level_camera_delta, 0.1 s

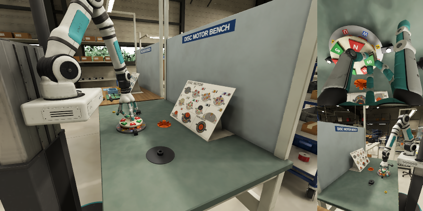R -200 325 884, 7 100 -4, 72 -2 69, 24, tips 0 -20 145, 97 -32 142, 12 16 145, -13 17 146, -90 -29 145. Base. Camera 389, 0 28 96, 100 1 0

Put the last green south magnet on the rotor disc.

R500504500501500500485t500506497i503500498m496498498r506494496l500500500 B500500500
